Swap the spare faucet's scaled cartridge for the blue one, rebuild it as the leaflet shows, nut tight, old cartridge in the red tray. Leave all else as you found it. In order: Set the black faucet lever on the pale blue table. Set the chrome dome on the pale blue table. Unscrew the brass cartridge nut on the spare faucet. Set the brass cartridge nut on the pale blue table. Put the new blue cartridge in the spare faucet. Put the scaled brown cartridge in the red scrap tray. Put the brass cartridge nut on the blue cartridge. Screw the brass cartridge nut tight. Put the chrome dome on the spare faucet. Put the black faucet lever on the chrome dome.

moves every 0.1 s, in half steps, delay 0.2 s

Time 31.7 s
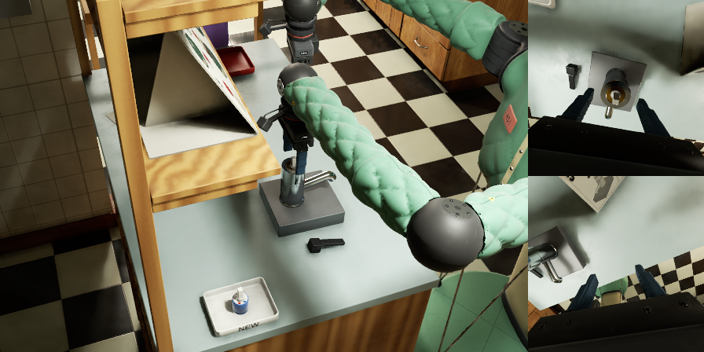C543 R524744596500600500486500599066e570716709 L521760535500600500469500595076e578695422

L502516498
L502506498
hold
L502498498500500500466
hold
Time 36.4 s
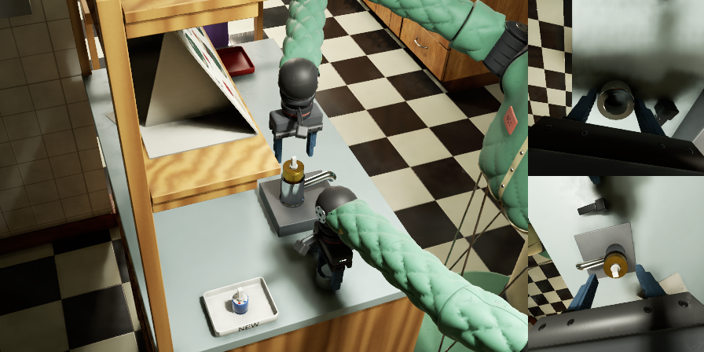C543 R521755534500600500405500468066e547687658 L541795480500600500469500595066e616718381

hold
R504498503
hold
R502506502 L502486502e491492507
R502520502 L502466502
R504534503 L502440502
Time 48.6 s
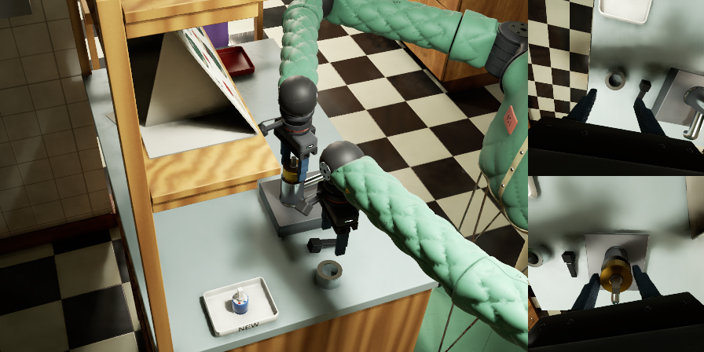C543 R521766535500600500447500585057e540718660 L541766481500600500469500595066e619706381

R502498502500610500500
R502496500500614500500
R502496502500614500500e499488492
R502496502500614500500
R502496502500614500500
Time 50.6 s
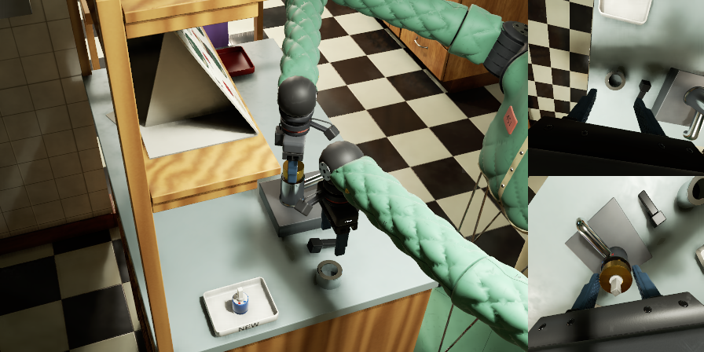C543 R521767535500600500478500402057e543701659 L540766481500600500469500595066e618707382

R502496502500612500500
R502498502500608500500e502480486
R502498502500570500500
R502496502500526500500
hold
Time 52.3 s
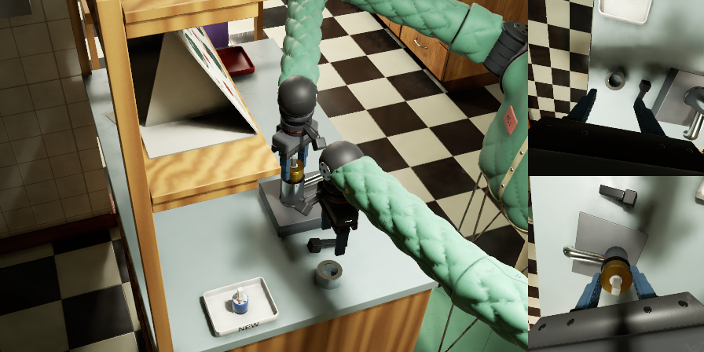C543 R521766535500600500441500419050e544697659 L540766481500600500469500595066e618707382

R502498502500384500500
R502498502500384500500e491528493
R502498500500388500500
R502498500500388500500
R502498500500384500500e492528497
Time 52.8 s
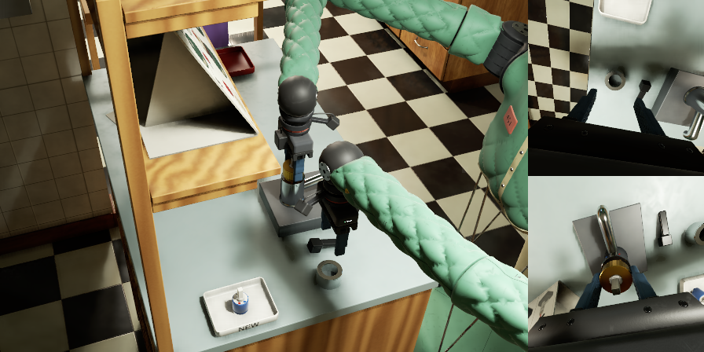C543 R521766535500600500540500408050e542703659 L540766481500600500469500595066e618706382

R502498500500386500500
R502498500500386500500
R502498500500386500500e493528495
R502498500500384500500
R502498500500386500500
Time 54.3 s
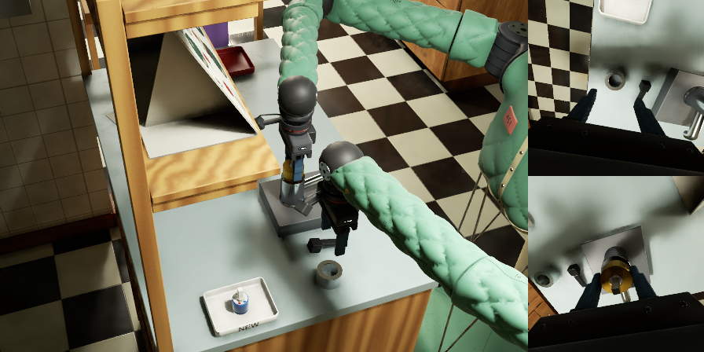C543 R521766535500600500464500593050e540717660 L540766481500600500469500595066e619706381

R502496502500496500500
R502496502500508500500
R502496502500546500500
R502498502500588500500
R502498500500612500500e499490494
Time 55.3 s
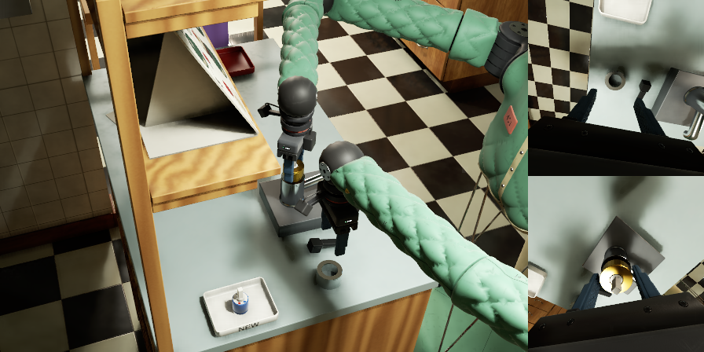C543 R521766535500600500545499589057e540714659 L541766481500600500469500595066e618706382

R502498502500614502500
R502498502500612502500e501488496
R504498503498612500500
R502496502498614500500
R502496502500614500500e499488492
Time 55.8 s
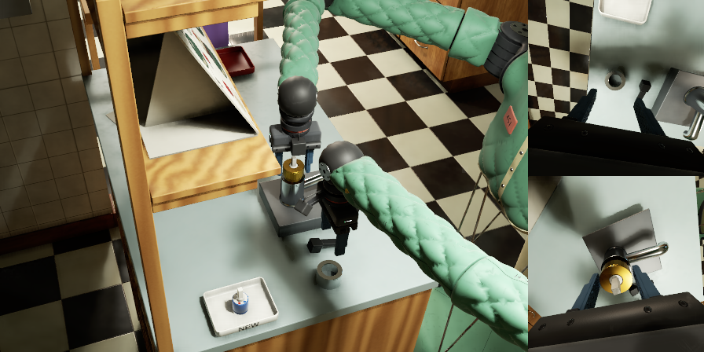C543 R521766535500600500600500507057e541710659 L540766481500600500469500595066e618707382

R502496502500614500500
R502496502500616500500
R502498502500612500500e500486488
R502498502500612500500
R502496502500612500500
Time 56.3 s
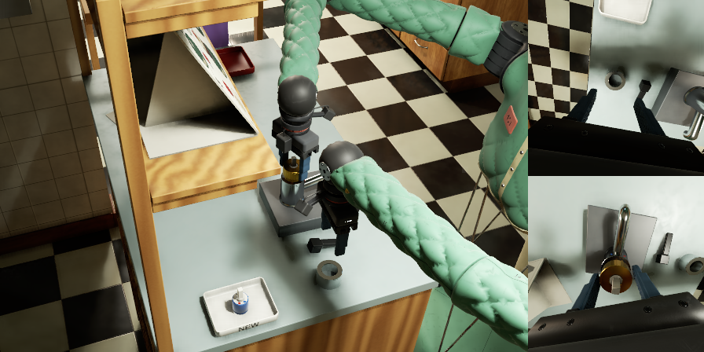C543 R521766535500600500556500417057e542705660 L540766481500600500469500595066e618706382

R502498502500616500500e501484492
R502496502500616500500
R504496503500616500500
R504498503500614500500e502482488
R502496502500614500500
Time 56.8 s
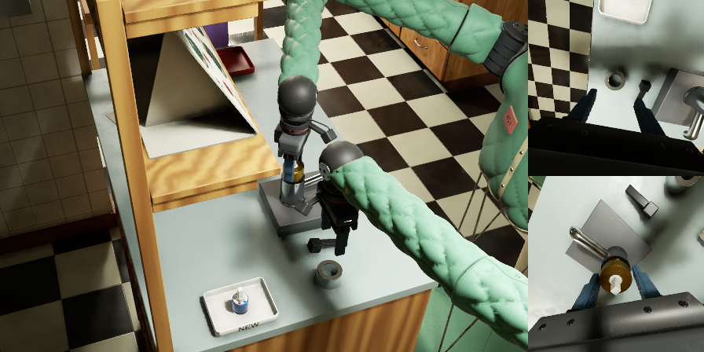C543 R521766535500600500459500409057e543699659 L540766481500600500469500595066e618706382

R500496502500608500500
R502496502500570500500
hold
hold
R502498502500500500479
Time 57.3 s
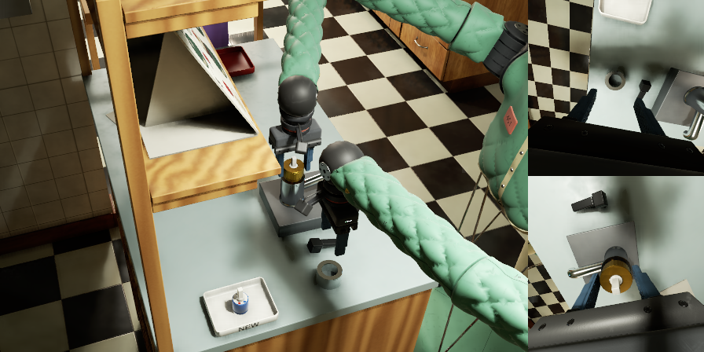C543 R521766535500600500405500468057e545693658 L540766481500600500469500595066e618707382

hold
hold
hold
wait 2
R502496502500454500500
R502496502500408500500e490526497
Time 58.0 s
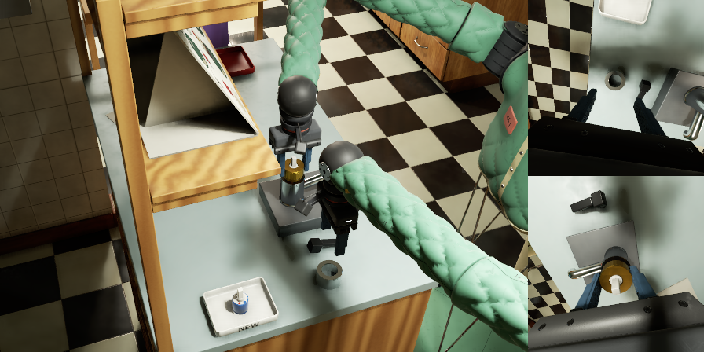C543 R521766535500600500405500468050e544693658 L540766481500600500469500595066e618707382

R502494502500386500500
R502494502500384500500
R502494502500386500500
R502494502500388500500e491528495
R502494502500386500500
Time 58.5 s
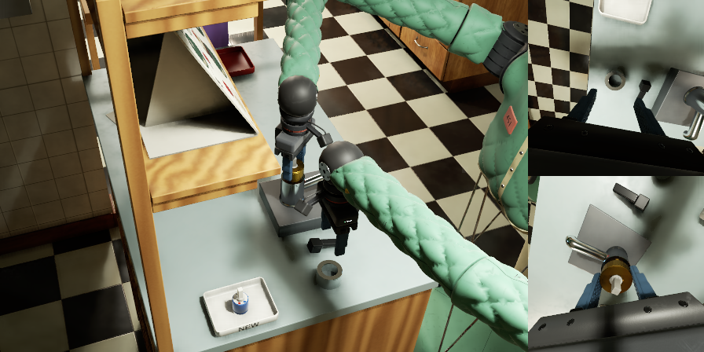C543 R521766535500600500460500408050e543698659 L540766481500600500469500595066e618707382

R502494502500388500500
R502494502500386500500e491528493
R502494500500384500500
R502494500500384500500
R502494500500386500500e493524493
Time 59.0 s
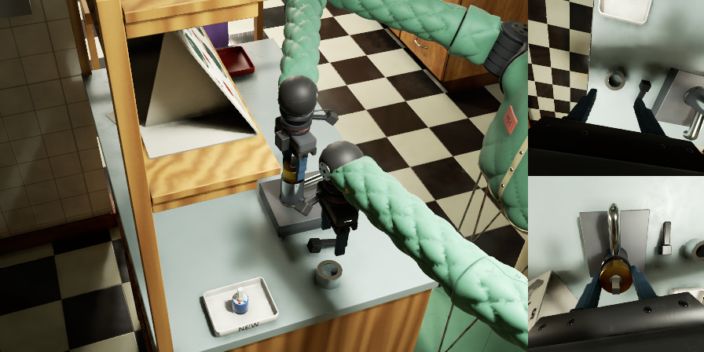C543 R521766535500600500558500418050e542704660 L540766481500600500469500595066e618706382

R502494500500388500500
R502494500500384500500
R502494500500386500500e493524493
R502494500500384500500
R502494500500386500500
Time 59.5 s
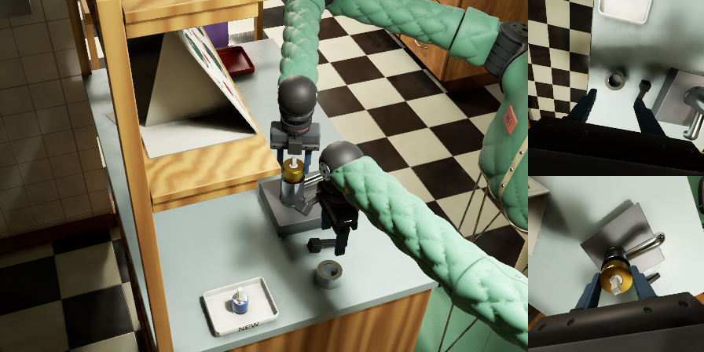C543 R521766535500600500600500507050e541709660 L540766481500600500469500595066e619707381

R502494500500386500500e495522495
R502494500500388500500
R504492501500386500500
R504492501500384500500e495518493
R504492501500384500500e495514491
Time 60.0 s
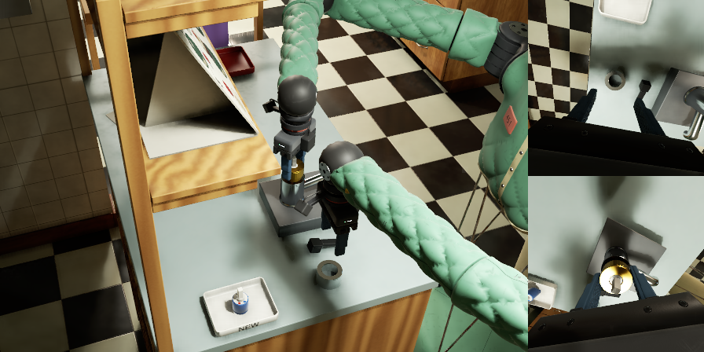C543 R521766535500600500546500589049e540713660 L540766481500600500469500595066e619707381

R504492501500386500500e495518493
R502498502500394500500e495522493
R502500502500430500500
hold
hold
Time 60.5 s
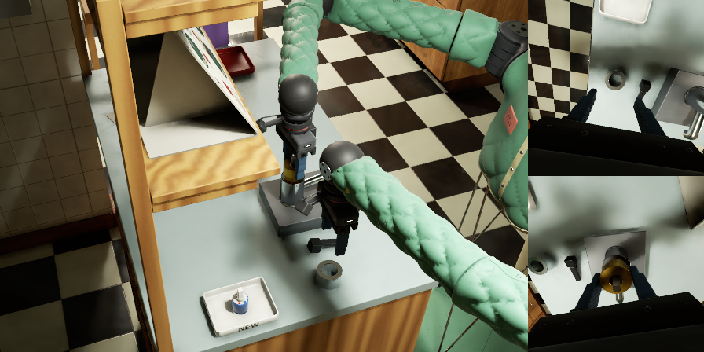C543 R521765535500600500451500587050e540717659 L541766481500600500469500595066e619706381

hold
R502478502 L481500493498520500474
R502456502 L458504482498544500500e478508511
R502438502 L432508470500570500500e472512514
R501438504 L418508464500586500500e465518517
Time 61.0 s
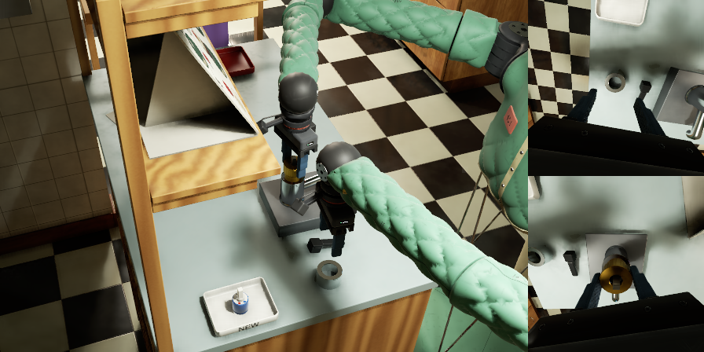C543 R521762535500600500447500585050e540717659 L538767480500600500478500598058e618707382

R500436516 L409510461500594500500e459522520
R497446534 L409510461500594502500e456522524
R493472562 L411510461500594502500e456520526
R488504587500502500500 L411510461500594502500e454524528
R485522605500504500500 L409512461498596502500e451522531
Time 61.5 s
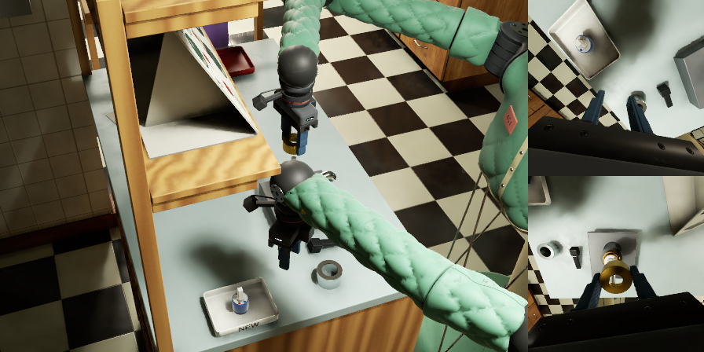C543 R520748539500600500447500585050e542709662 L515770470501600500553499585040e611710385

R483528607500504498500 L411514461498592502500e451520533
R486538601 L430522470500574502500
R487552593500502500500 L454528479500548502500
R492572574 L479520489500524502500
R492584553500502500500e519544537 L494506497
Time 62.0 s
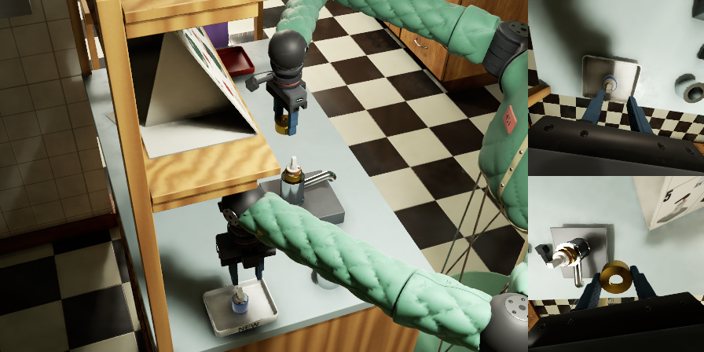C543 R516756565501600500449500586050e550715683 L494776460501600500597499525040e602714391

R497598534502502500500
R499606520
R501606506
R500596500
R502578500e495540493
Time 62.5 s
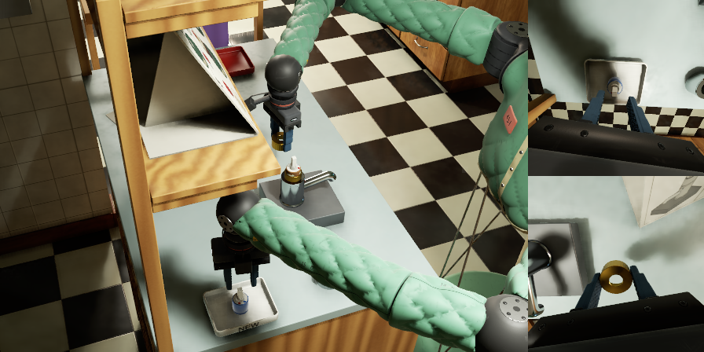C543 R514782575500600501450500587050e556726694 L492778459500600500598500518040e600716392

R504558501e495526493
R502532500 Le486504510
R502512500500500500510
hold
hold
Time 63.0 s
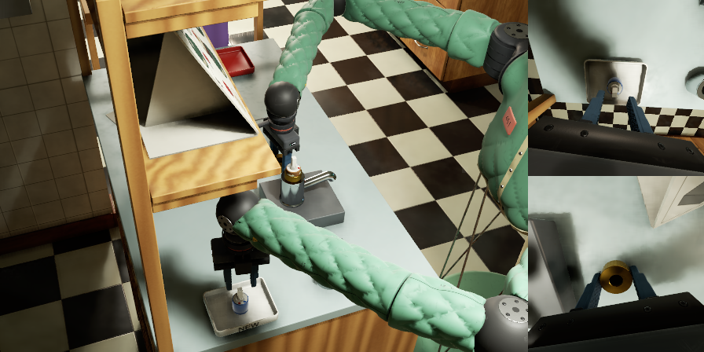C543 R514798575500600500450500587050e556734694 L492778459500600500598500519040e600717392

hold
hold
hold
hold
hold
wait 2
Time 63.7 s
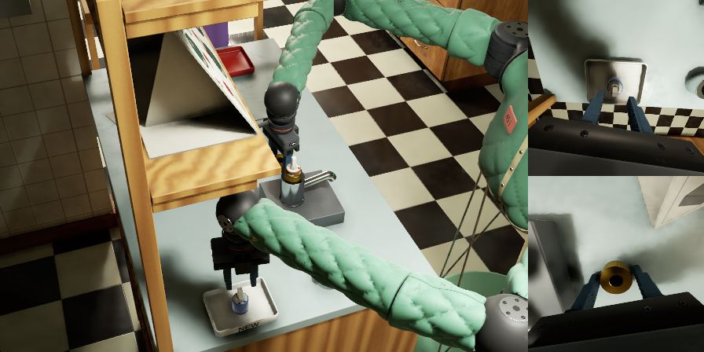C543 R514798575500600500450500587060e556734694 L492778459500600500598500519040e600716392

L502496498
hold
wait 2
R502472498 L502512502500484500500
R502446500 L499526504500472500500
R502416500 L500536502500478500500
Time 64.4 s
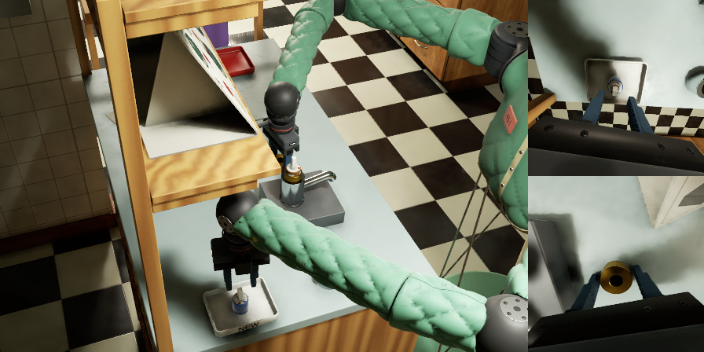C543 R514798575500600500450500587060e556734694 L492778459500600500598500519040e601716392

R504400501 L500534500
R502386498 L502522500
R503386494 L502506500500500500460
R505384480500504500500
R509392463500506500500e478452458
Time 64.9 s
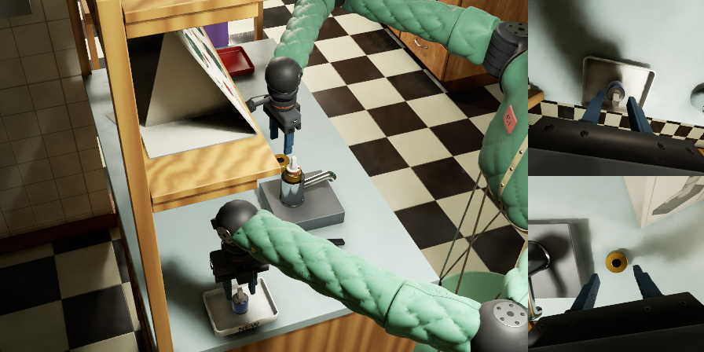C543 R514777575500600500450500587060e556726694 L492786459500600500595500532040e600720392

R513412439500508500500e467456437 L502498500
R516430417500512500471e459466421
R518454402500516500500e454474409 L502498500
R519472396500516500500e455480403
R519484394500516500500e458486401
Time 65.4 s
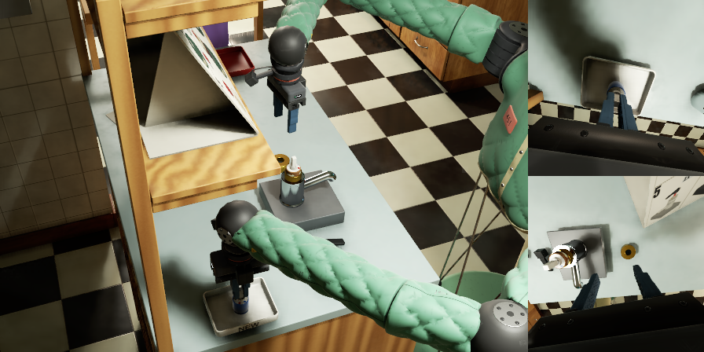C543 R516752562500600500456500590060e551713683 L492786459500600500595500532009e600720392

R520492402498514500500e463494406
R516508428498510500500
R510520459500506502500
R504518486
hold
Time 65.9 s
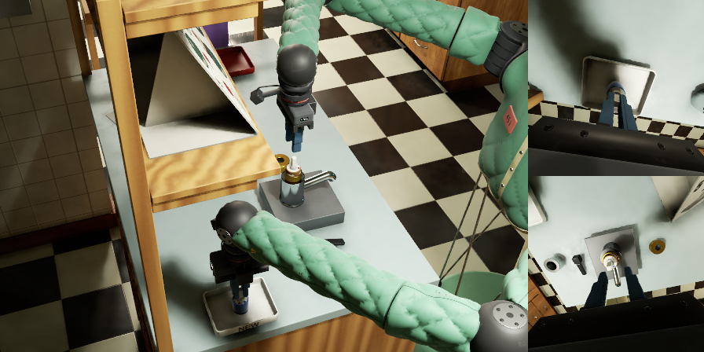C543 R521749537501600500468500595031e541708661 L492786459500600500595500532009e599720392

R502498502498500500500
R502496502
R502500502
R504514503
R504528503
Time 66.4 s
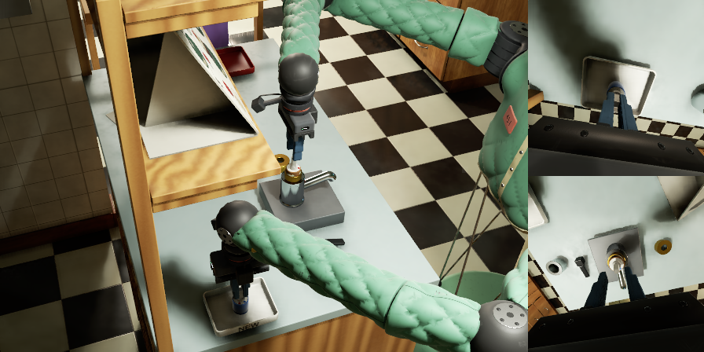C543 R521752535500600500469500595031e541709659 L492786459500600500595500532009e600720392

R502536502
R502532502
R502520502
R502506502
hold
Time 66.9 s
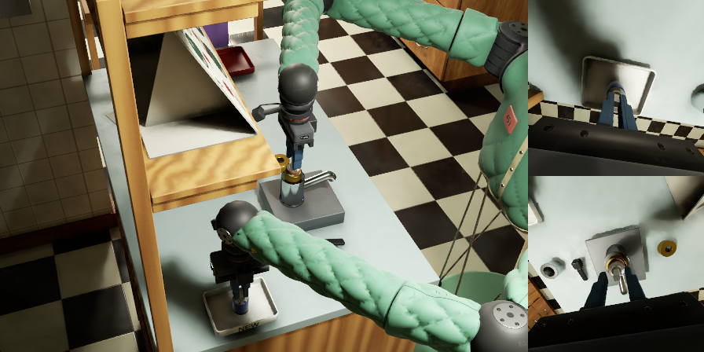C543 R521759535500600500469500595031e540713659 L492786459500600500595500532009e600720392

R502498502500500500469
hold
hold
hold
hold
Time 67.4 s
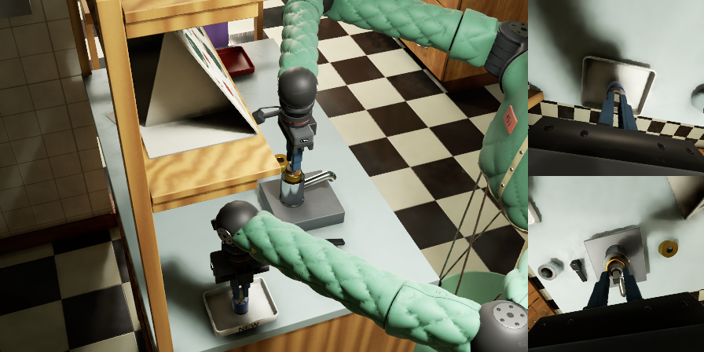C543 R521760535500600500469500595013e540714659 L492786459500600500595500532009e600720392

hold
R504474503 L502476502
R504452503 L503452507500498500500e490482511
R501434508e503472494 L512434528500486500500
R499436522500502500500e507474507 L523432554500470500500
R488454555500506500500e515488536 L530440575498456500500
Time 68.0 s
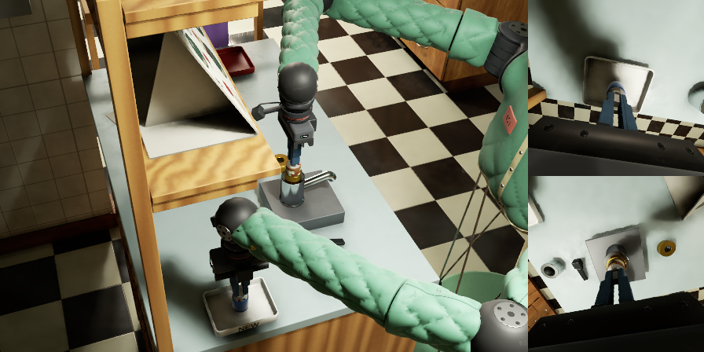C543 R521756535500600500469500595009e540712659 L492782459500600500595500533009e600718392

R477480588500510500500 L536450590498448500500
R470498609498512500500 L535454596500446500500
R470504613500514500500 L537454596502444500500e469474534
R470504611500514500500 L539454594502444500500
R473502607502512500500e538516574 L538454590500446500500
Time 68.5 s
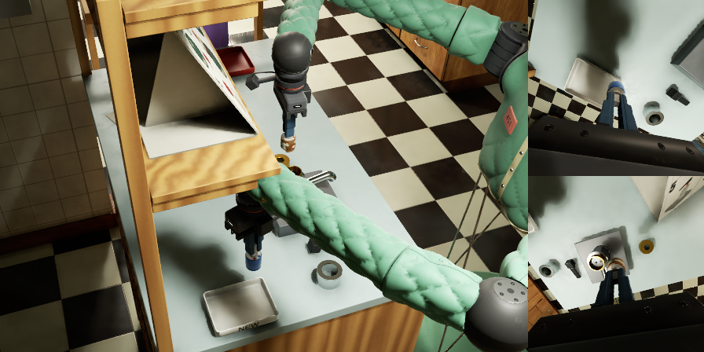C543 R517747550500600499475501597009e546709673 L499768478500600499575501566009e596709397

R472504609500512500500e542516575 L537454592500444500500
R472504609500512500500e541516566 L537454594500444500500
R470504611500512500500e542518562 L537458594500444500500
R470506611502514500500 L539460596502444500500
R473504607502514500500 L537464594502444500500e464468555
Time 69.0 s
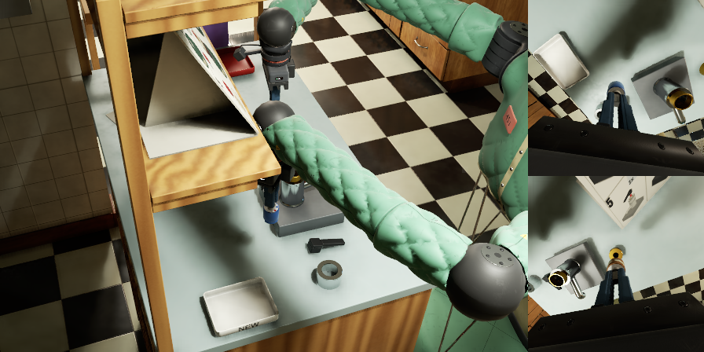C543 R509749579500600499486501599009e558712694 L509757502500600499534501594009e590699405

R473504607502512500500 L537466594502444500500e463464561
R470502609500512500500 L537476592500446500500e463468561
R473504605500512500500 L533490579500452500500e466482556
R473504603500512500500 L523512552502468500500e472500538
R471504607502514500500 L513526524502484500500
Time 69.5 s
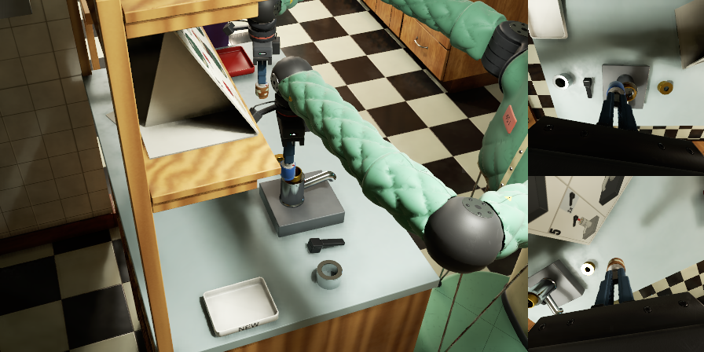C543 R501751609500600499498501600009e572716711 L518748528500600499484501599009e583689419

R471502603502514500500 L506522503502494500500
R471502605502512500500 L502510498
R473502607500512502500e533508527 L502500498
R472502609500512502500
R473502607502512500500
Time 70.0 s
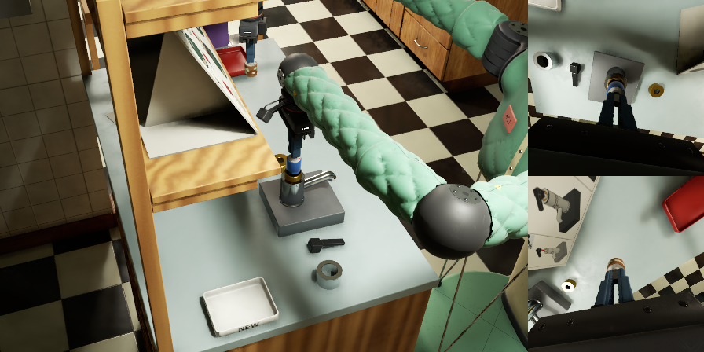C543 R493753637501600500509500600009e583720722 L521753535500600500468500595009e580689423

R473504607502514500500
R471504605502514500500
R473502605500512500500e515502510
R473506607500512500500
R473512607502512502500
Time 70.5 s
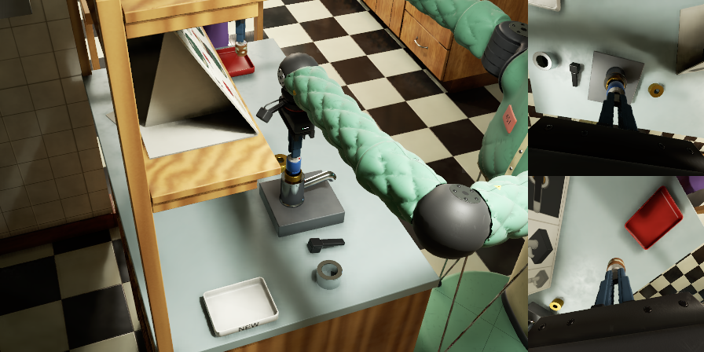C543 R485755666501600499521500598009e592722729 L521753535500600500469500595009e580689423

R474534599502512502500
R478554584502510502500
R483576560502508500500
R491586537
R498576516500502500500
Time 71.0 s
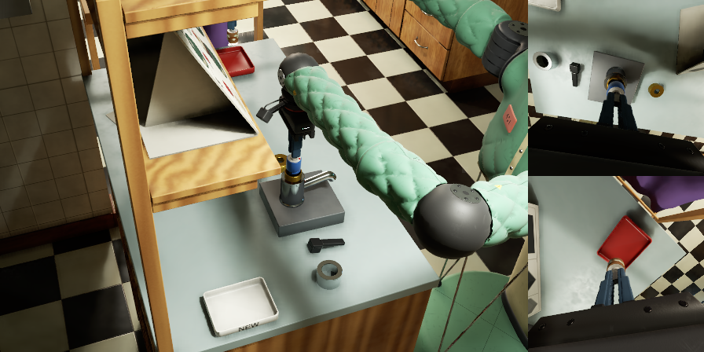C543 R478763692500600499531501595009e597725732 L521753535500600500469500595009e580689423

R501552504
R502524498
R502506498
R502496498
hold
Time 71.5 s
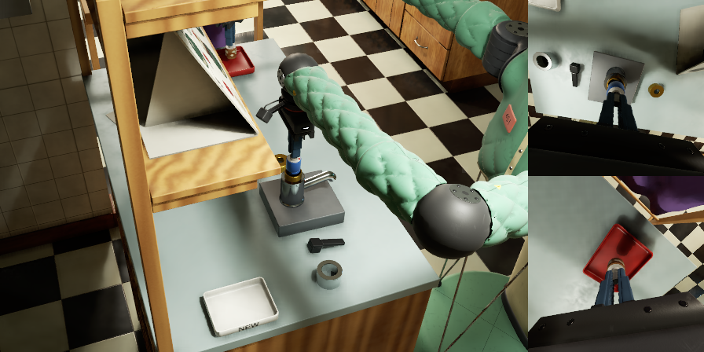C543 R476780697501600500533500594009e598729733 L521753535500600500469500595009e580689423

hold
hold
R503494496 L503498496
R503494494
hold
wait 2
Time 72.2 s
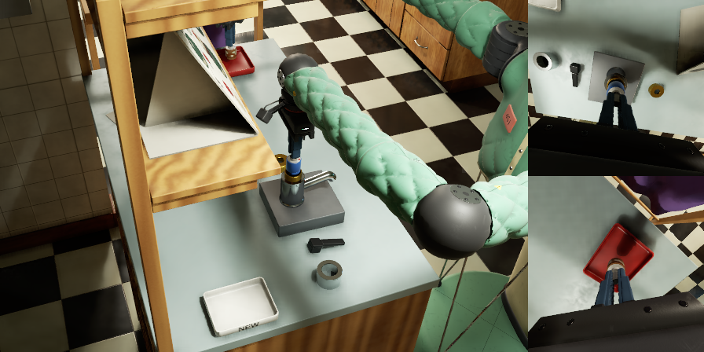C543 R476780697500600500533500594009e598730733 L521753535500600500469500595009e580689423

L502500498
L502504498
L502506498
L502506498
L504506499
L504508499
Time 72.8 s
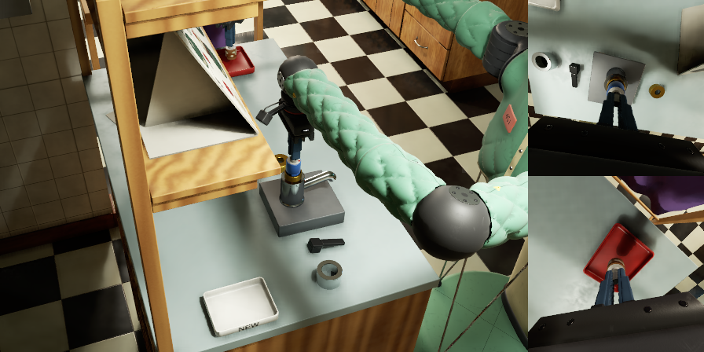C543 R476780697501600499533500594009e598730733 L521754535500600500469500595009e580689423

L502508498
L502508498
L502506498
L502506498
L502508498
